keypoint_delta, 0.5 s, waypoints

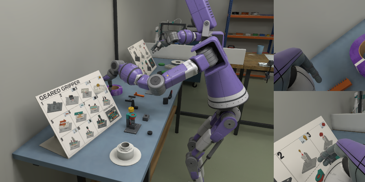R 139 431 1886, -70 71 -2, -3 0 100, 83, tips 15 -2 124, 24 95 125, 7 96 125, -10 40 66. L -202 589 1368, 1 100 0, 93 -1 -37, 15, tips 15 -26 125, 15 -68 126, 6 -44 74, -10 -40 66. Base. Camera 657, 0 39 92, 100 0 0

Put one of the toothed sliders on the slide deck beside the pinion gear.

R500500500500500504501500495t500500500i500500500m500500500r500500499 L493500499502500497494500499t500501500i500500500m500500500r500500500 B500500500
